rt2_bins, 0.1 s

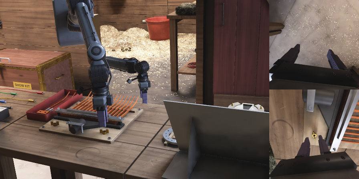R 128 -818 920, 0 0 -100, 23 97 0, 31. L 385 -72 699, 0 0 -100, 0 100 0, 94. Base. Camera 143 -2182 1561, 8 93 -35, 99 -11 -6

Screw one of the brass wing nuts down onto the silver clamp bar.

0 128 129 121 128 128 128 208 128 128 128 128 128 128 0 128 128 128
